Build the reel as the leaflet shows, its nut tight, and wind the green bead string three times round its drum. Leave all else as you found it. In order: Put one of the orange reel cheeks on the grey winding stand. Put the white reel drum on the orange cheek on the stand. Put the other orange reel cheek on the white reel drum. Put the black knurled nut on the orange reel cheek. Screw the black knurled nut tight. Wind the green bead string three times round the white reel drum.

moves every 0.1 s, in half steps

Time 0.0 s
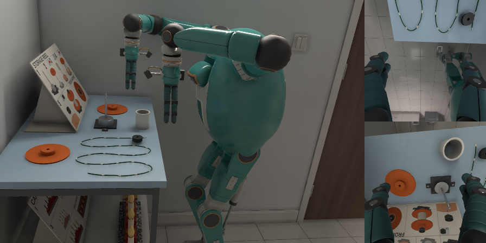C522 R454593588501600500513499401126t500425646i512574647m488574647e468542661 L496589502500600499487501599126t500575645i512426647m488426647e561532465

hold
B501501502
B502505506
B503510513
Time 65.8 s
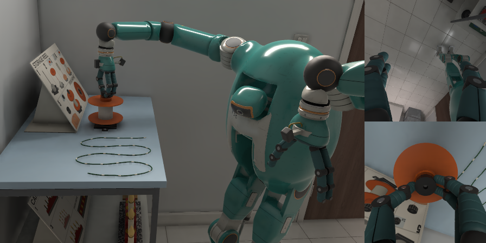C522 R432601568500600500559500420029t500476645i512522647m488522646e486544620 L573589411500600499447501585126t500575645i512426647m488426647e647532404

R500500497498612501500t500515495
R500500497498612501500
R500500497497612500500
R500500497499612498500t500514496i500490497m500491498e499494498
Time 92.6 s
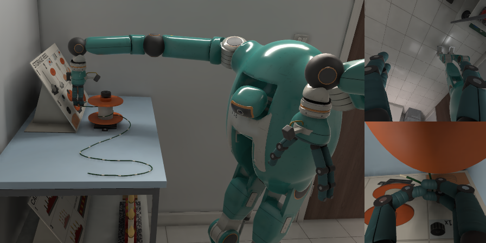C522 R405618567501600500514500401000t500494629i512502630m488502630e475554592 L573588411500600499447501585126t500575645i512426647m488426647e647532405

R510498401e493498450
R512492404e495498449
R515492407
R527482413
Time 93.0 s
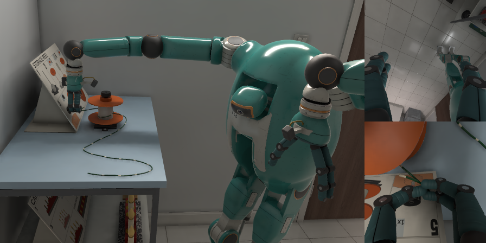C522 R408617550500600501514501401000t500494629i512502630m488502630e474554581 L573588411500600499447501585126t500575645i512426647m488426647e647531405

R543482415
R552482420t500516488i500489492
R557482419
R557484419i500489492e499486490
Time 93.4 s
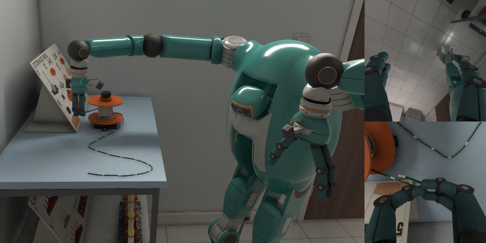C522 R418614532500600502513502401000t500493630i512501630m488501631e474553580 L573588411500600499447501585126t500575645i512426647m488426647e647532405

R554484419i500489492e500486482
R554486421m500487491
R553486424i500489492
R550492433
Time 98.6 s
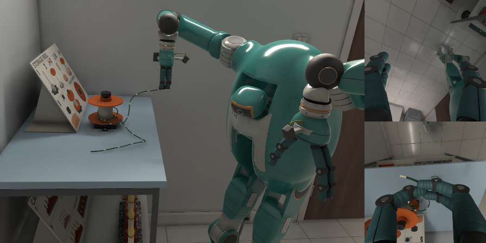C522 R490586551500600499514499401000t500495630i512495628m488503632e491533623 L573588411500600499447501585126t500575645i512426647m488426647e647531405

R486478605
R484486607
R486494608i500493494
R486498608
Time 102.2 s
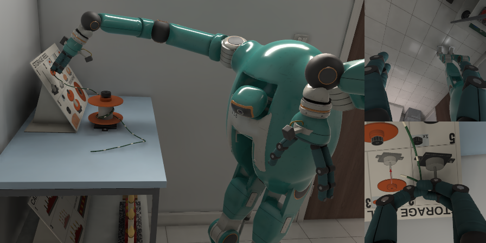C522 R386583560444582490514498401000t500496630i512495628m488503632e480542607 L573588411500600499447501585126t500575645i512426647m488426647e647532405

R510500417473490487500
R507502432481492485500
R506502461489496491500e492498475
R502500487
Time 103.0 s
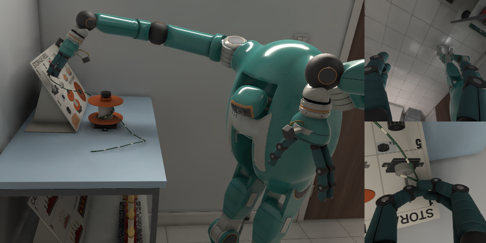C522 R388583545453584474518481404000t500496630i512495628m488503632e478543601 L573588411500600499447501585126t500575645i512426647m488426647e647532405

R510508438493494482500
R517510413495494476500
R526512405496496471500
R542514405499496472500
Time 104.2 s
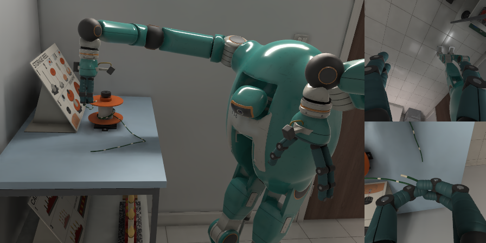C522 R433594509499599490514490401000t500496630i512495628m488503632e474544576 L573588411500600499447501585126t500575645i512426647m488426647e647531405

R604520516516500494500e500500540
R602518528513500497500
R598514539509500498500
R593512552504500499500
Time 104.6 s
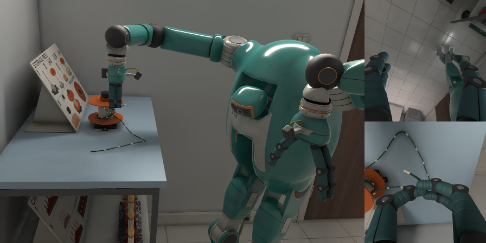C522 R455597516500600498514498401000t500496630i512495628m488503632e475544587 L573588411500600499447501585126t500575645i512426647m488426647e647532405

R588512561504500499500
R580512568
R574514576502500499500e526486581
R564512585e534480590
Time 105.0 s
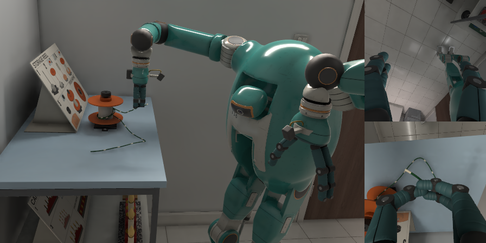C522 R471600531499600500514500401000t500496630i512495628m488503632e478543603 L573588411500600499447501585126t500575645i512426647m488426647e647531405

R556512592t500515487
R544514597
R534512600
R523512605
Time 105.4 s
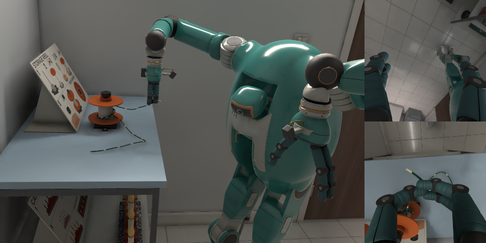C522 R480602550500600500514500401000t500496630i512495628m488503632e490538624 L573588411500600499447501585126t500575645i512426647m488426647e647531405

R513512606
R499512605
R486512605
R473512603
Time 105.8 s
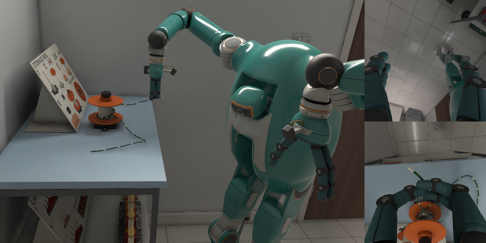C522 R479605575500600500514500401000t500497630i512495628m488503632e508529640 L573588411500600499447501585126t500575645i512426647m488426647e647531405

R462512599
R450512594
R440510587
R427512577
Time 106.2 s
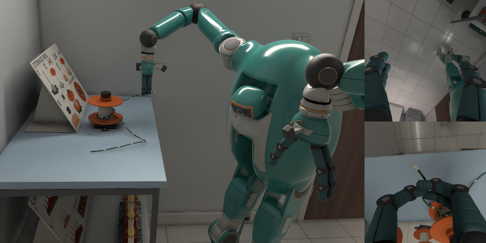C522 R468608595500600500514500401000t500497629i512495628m488503632e518523644 L573588411500600499447501585126t500575645i512426647m488426647e647531405

R419512568
R410512555t500512490m500488492
R405512543t500510492i500493496m500494496
R399512527m500494496
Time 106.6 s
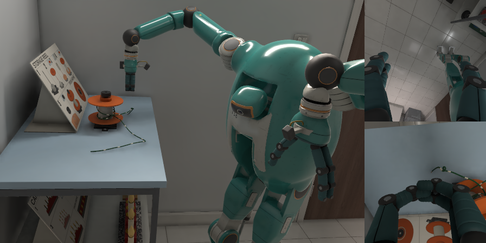C522 R448610606501600500514500401000t500501626i512495627m488494627e511528642 L573588411500600499447501585126t500575645i512426647m488426647e647531405

R396512514t500494503i500509504m500510504
R392512498e428550454 Le499500498
R393512484
R399510466
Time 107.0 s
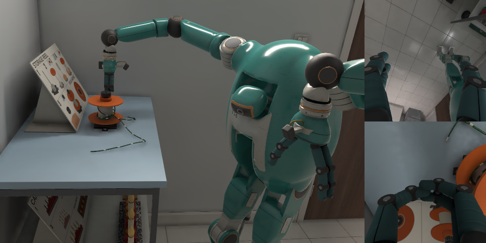C522 R425613606501600500514500401000t500500627i512499627m488498628e496539632 L573588411500600499447501585126t500575645i512426647m488426647e647531405

R405514452t500494503i500506504m500507503
R413512440
R427512434i500507504m500508503
R445510434t500493503
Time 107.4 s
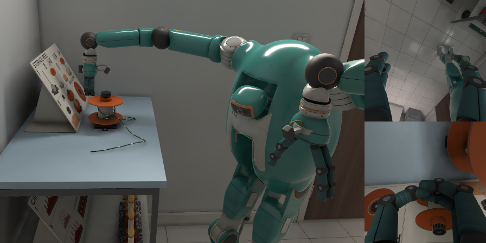C522 R408616593501600500514500401000t500500627i512499627m488499628e482549612 L573588411500600499447501585126t500575645i512426647m488426647e647532405

R463508439i500508504m500508503
R480504462t500492503m500508503
Ri500508504m500509503
Rt500491503i500508504
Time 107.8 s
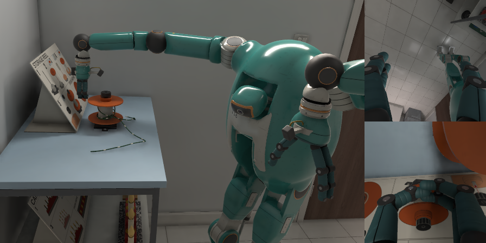C522 R404617587500600500514500401000t500500626i512500626m488499627e477552602 L573588411500600499447501585126t500575645i512426647m488426647e647531405

hold
R500502500t500491503m500509504
Rt500491503i500509505
Rm500510504
Rt500491503i500510505
Rm500511504
Ri500510505
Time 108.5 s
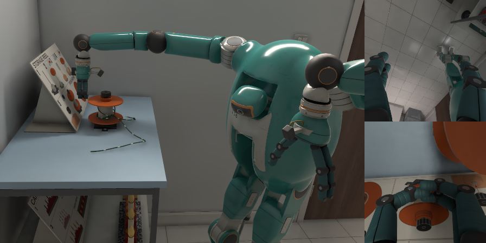C522 R404617587500600500514500401000t500499625i512500625m488499626e477552602 L573588411500600499447501585126t500575645i512426647m488426647e647531405

hold
R506500510500506500500t500488504i500512505m500512505
R517500525500512500500t500482504i500517506m500518505
R530500543500518500500t500477505i500521506m500521505
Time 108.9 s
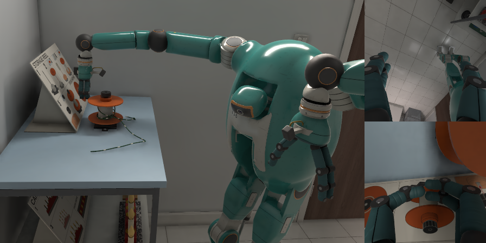C522 R407617590500600500508500400007t500487628i512511629m488511630e479552606 L573588411500600499447501585126t500575645i512426647m488426647e647531405

R540500555499520498500i500515502m500516502e532476573
R554502562499518498500t500493501i500508501m500508501
R568504560500518500500t500499500i500502500m500503500
R581504544498520501500t500502500i500499500m500499500
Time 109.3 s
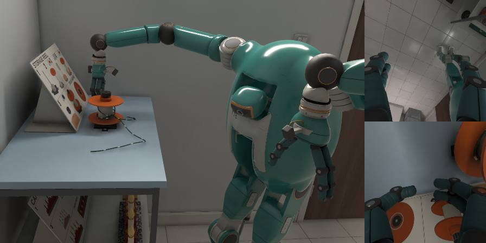C522 R419618603499600500494500400027t500477629i512521631m488521631e488546623 L573588411500600499447501585126t500575645i512426647m488426647e647531405

R592510523499518498500
R595514502499518498500t500502500i500498500m500498500
R594516487499518498500
R590520472499518498500t500501500m500499500
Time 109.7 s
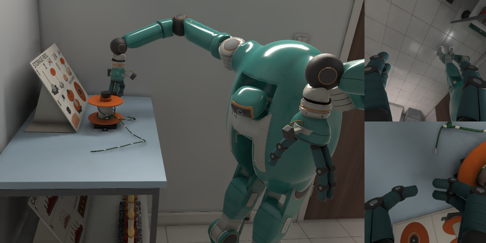C522 R440621603499600500480500402023t500479629i512520631m488519631e500537636 L573588411500600499447501585126t500575645i512426647m488426647e647531405

R579522460499518498500t500501500i500499500m500499500
R561524457499518498500t500501500i500499500
R544526459499518498500t500501500i500499500m500499500
R526528469500520500500t500501500
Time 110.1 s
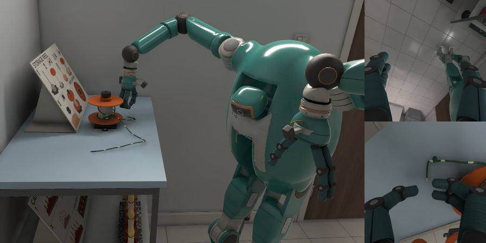C522 R452626594500600499467499406021t500480629i512519631m488518631e504535638 L573588411500600499447501585126t500575645i512426647m488426647e647531405

R512528484500520500500t500501500i500499500m500499500
R505520493499512498500t500501500
hold
hold
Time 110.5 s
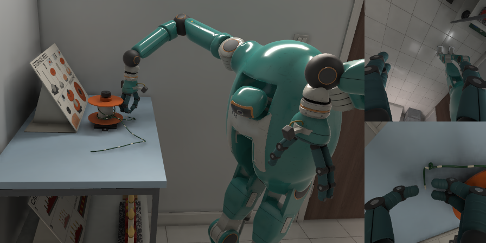C522 R453629593500600499459499409020t500481629i512518630m488517631e502537638 L573588411500600499447501585126t500575645i512426647m488426647e647531405

R498500501500500500500
hold
R501508502
R504520502
R503528503
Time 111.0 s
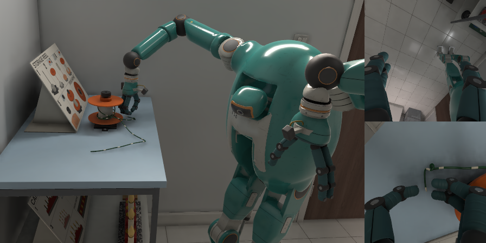C522 R453632593500600499459499409020t500481629i512518630m488517631e502537638 L573588411500600499447501585126t500575645i512426647m488426647e647531405

R500530500501500502500
R500526500
R500518500
R498508501502502499500
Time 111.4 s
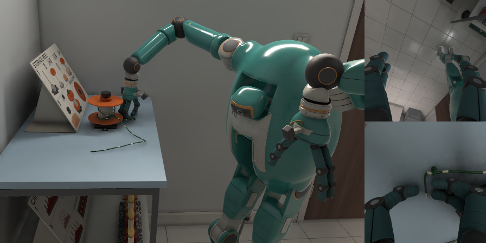C522 R453637593500600500459500409020t500481629i512518630m488517631e501540637 L573588411500600499447501585126t500575645i512426647m488426647e647531405

hold
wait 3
R502498499
R502496499
hold
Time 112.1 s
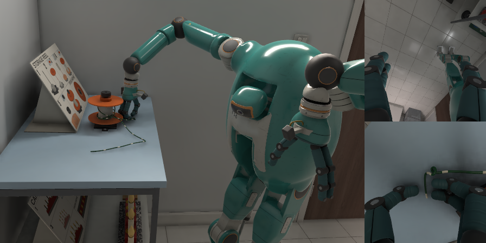C522 R454636593500600500459500409020t500481629i512518630m488517631e500540637 L573588411500600499447501585126t500575645i512426647m488426647e647531405

hold
R501500502
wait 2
R500504500
R500508500
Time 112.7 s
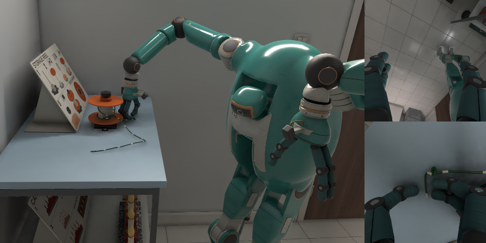C522 R454636593500600500459500409020t500481629i512518630m488517631e501540637 L573588411500600499447501585126t500575645i512426647m488426647e647531405

R500510500
R500510500
R500510500
Rt500503501i500496501m500496501
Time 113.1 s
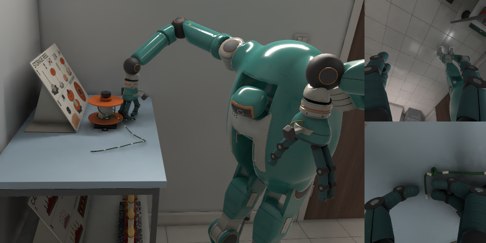C522 R454637593500600500459500409019t500481629i512517630m488517630e500540637 L573588411500600499447501585126t500575645i512426647m488426647e647531405

Rt500504501
Ri500496501m500496501
Rt500503500i500496500m500495500
Rt500503500i500496500
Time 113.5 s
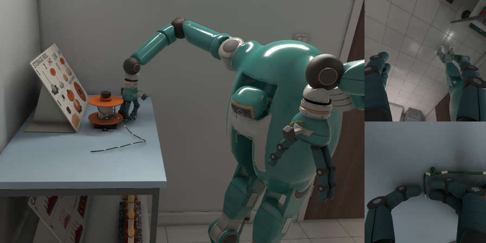C522 R453637593500600500459500409011t500485629i512513630m488512630e500540637 L573588411500600499447501585126t500575645i512426647m488426647e647532405

Rt500503501i500496501m500496501
Rt500503501i500496501m500496501
Rt500503501i500496501m500496501
Rt500503501i500496501m500496501
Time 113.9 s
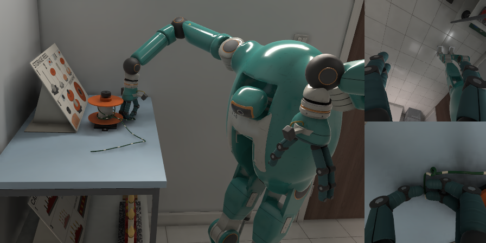C522 R453637593500600500459500409002t500489629i512508630m488507630e500540637 L573588411500600499447501585126t500575645i512426647m488426647e647531405

Rt500504501i500496501m500496501
Ri500496501m500496501
Rt500504500i500496500m500495500
Rt500504500i500495500
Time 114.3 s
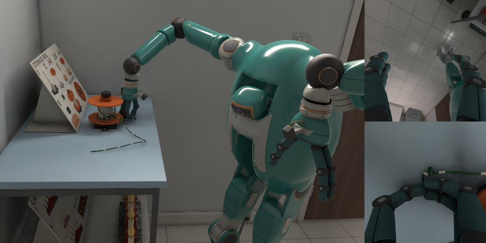C522 R453637593500600500459500409000t500491630i512505631m488504631e500540637 L573588411500600499447501585126t500575645i512426647m488426647e647531405

Rt500500499i500499500m500499500
R503510503t500506496i500495497m500495497
Rt500512492i500491494m500490494
R503508503t500516489i500488492m500487492
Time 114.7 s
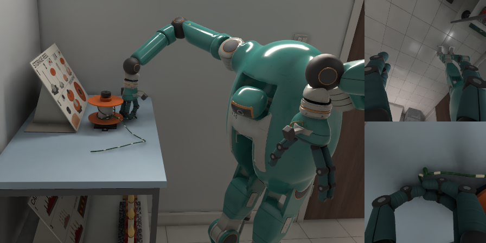C522 R453637593500600500459500409000t500492629i512503630m488503630e500540637 L573588411500600499447501585126t500575645i512426647m488426647e647531405

R501508502500500500500
hold
hold
R500490500502484499500 L498496501
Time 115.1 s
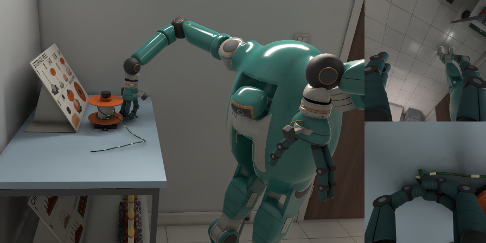C522 R454637593500600500459500409000t500493629i512502629m488502630e500540637 L573588411500600499447501585126t500575645i512426647m488426647e647531405

R503482500502470499500
R500474500500464500500t500515489i500489493m500487492
R503470500499464498500
R503466500499466498500
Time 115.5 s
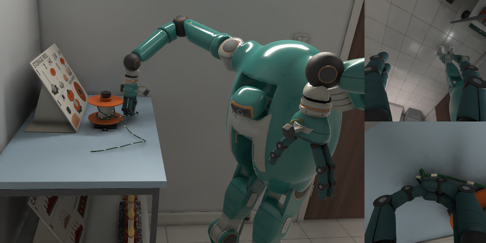C522 R454633593500600501479501402000t500493629i512502630m488502630e502538638 L573587411500600499447501585126t500575645i512426647m488426647e647531405

R500466500500466500500i500488492
R498466501502464499500
R497466503502466499500t500515488
R479458513500476500500
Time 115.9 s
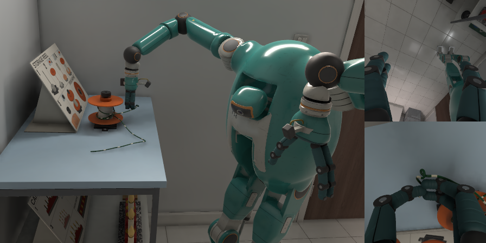C522 R454626593500600501505501400000t500493629i512502630m488502630e504535639 L573587411500600499447501585126t500575645i512426647m488426647e647531405

R460454527500486500500
R437466534 L500500500
R418484531
R409496521
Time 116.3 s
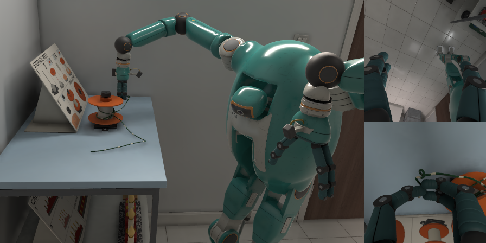C522 R441617600500600501514500401000t500493629i512502630m488502630e501536637 L573587411500600499447501585126t500575645i512426647m488426647e647531405

R404498509
R403500492
R405500477e437542428
R413500461
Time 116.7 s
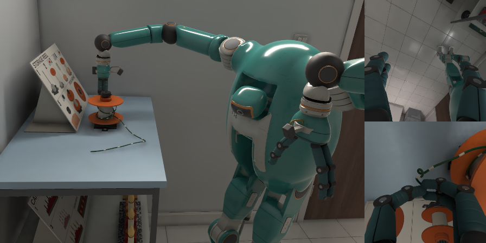C522 R420617599501600500514500401000t500493629i512502630m488502630e489546625 L573587411500600499447501585126t500575645i512426647m488426647e647531405

R421500452501500502500
R437500449
R452500451
R474500470
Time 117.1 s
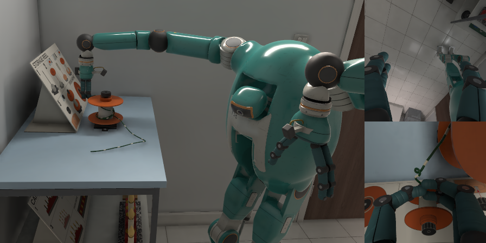C522 R407617590501600500514500401000t500493629i512502630m488502630e478552606 L573587411500600499447501585126t500575645i512426647m488426647e647531405

hold
R498500501
hold
hold
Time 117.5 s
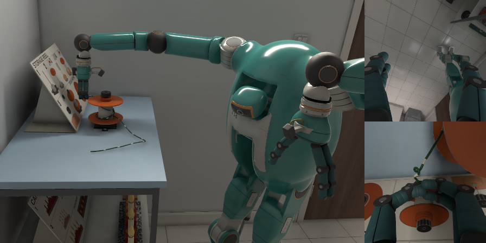C522 R405617587500600501514501401000t500493629i512502630m488502630e478553604 L573587411500600499447501585126t500575645i512426647m488426647e647531405

R498500501
R498498504
hold
R500498503
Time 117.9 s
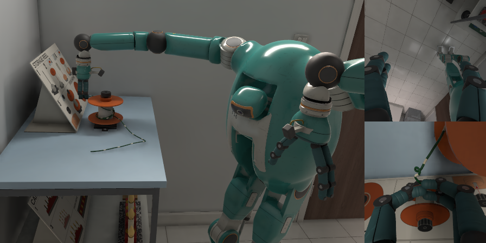C522 R405617588500600501514501401000t500493629i512502630m488502630e478553603 L573587411500600499447501585126t500575645i512426647m488426647e647531405

R500498503
R498496504
hold
R498498501
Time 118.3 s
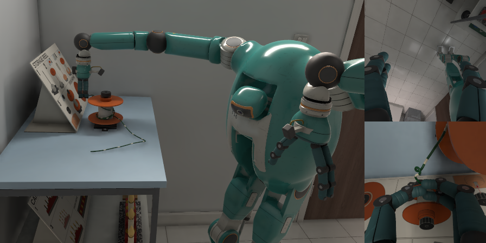C522 R405616588500600501514501401000t500493629i512502630m488502630e478553603 L573587411500600499447501585126t500575645i512426647m488426647e647531405

R498498501
R498498504
hold
R498498504
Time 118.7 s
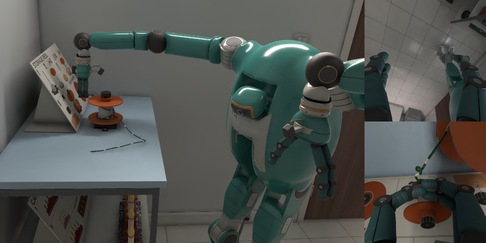C522 R405616589500600501514501401000t500493629i512502630m488502630e478552603 L573587411500600499447501585126t500575645i512426647m488426647e647531405

hold
R500498503
R500498503
R498498504
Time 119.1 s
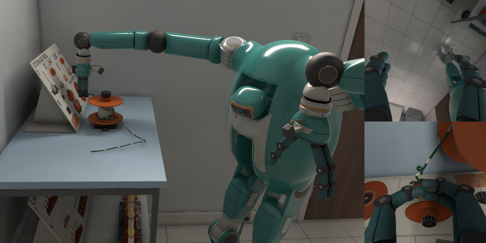C522 R404615590500600501514501401000t500493629i512502630m488502630e478552603 L573587411500600499447501585126t500575645i512426647m488426647e647531405

R498498504
R500498503
R498496504
hold
